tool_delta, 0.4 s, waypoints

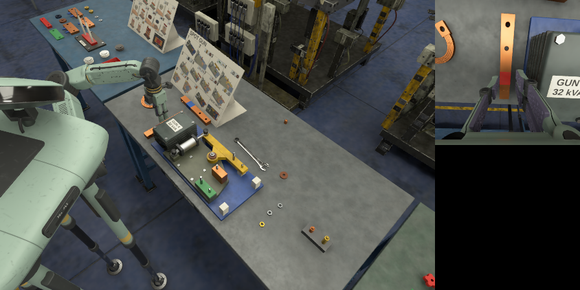R -255 912 891, 1 100 -1, 69 -1 -72, 32. Base. Camera 1005, 0 79 62, 100 0 0

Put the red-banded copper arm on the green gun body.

R500501527500501500500 B500500500
